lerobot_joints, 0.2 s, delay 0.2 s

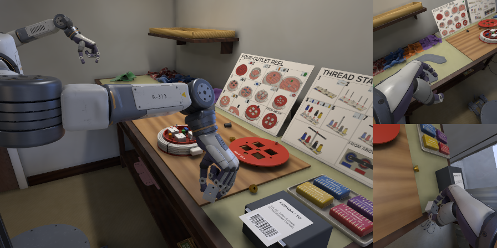R joints 108 80 -116 91 63 -85 64, 465 -598 854, -33 0 -94, 54 -82 -19, 12, tips 15 27 124, 15 65 125, 7 44 67, -10 40 60, -21 39 54. L joints 69 96 -49 116 114 -68 16, 422 360 1030, -10 -36 -93, -97 23 2, 27, tips 15 -14 124, 21 -77 125, 6 -34 76, -9 -32 67, -20 -34 61. Torso joints 588. Base. Camera 162 -966 1225, 49 78 -39, 85 -53 0
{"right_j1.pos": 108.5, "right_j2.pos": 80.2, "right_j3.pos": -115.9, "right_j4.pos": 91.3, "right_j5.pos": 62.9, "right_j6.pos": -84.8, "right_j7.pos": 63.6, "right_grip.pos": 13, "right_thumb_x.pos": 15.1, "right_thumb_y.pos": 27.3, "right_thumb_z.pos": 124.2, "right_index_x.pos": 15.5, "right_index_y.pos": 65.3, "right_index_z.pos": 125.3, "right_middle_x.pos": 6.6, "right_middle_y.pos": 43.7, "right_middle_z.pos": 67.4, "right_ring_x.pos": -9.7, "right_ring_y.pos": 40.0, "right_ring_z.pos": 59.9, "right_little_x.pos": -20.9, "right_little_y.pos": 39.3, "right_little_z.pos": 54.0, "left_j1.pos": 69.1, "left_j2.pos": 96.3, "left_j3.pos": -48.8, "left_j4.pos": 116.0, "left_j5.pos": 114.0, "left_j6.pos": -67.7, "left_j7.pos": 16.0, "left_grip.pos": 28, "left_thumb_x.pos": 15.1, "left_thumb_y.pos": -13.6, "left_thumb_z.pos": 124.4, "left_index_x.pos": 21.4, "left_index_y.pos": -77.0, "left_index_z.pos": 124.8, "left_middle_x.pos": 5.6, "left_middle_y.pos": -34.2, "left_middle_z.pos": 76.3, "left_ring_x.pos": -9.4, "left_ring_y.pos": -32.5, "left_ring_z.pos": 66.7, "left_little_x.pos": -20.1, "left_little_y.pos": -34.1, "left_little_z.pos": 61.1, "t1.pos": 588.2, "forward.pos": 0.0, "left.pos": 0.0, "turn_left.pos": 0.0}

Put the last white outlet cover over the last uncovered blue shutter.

{"right_j1.pos": 116.1, "right_j2.pos": 76.2, "right_j3.pos": -118.0, "right_j4.pos": 97.6, "right_j5.pos": 63.8, "right_j6.pos": -89.2, "right_j7.pos": 62.5, "right_grip.pos": 0, "right_thumb_x.pos": 16.9, "right_thumb_y.pos": 46.7, "right_thumb_z.pos": 118.5, "right_index_x.pos": 18.4, "right_index_y.pos": 45.7, "right_index_z.pos": 118.6, "right_middle_x.pos": 6.6, "right_middle_y.pos": 43.7, "right_middle_z.pos": 64.2, "right_ring_x.pos": -9.7, "right_ring_y.pos": 40.5, "right_ring_z.pos": 57.2, "right_little_x.pos": -21.1, "right_little_y.pos": 40.6, "right_little_z.pos": 51.3, "left_j1.pos": 69.2, "left_j2.pos": 96.0, "left_j3.pos": -48.5, "left_j4.pos": 115.8, "left_j5.pos": 114.0, "left_j6.pos": -68.2, "left_j7.pos": 16.2, "left_grip.pos": 28, "left_thumb_x.pos": 15.3, "left_thumb_y.pos": -13.6, "left_thumb_z.pos": 124.4, "left_index_x.pos": 21.4, "left_index_y.pos": -76.8, "left_index_z.pos": 124.8, "left_middle_x.pos": 5.6, "left_middle_y.pos": -33.9, "left_middle_z.pos": 76.5, "left_ring_x.pos": -8.9, "left_ring_y.pos": -32.3, "left_ring_z.pos": 67.2, "left_little_x.pos": -18.8, "left_little_y.pos": -33.8, "left_little_z.pos": 61.7, "t1.pos": 585.8, "forward.pos": 0.0, "left.pos": 0.0, "turn_left.pos": 0.0}
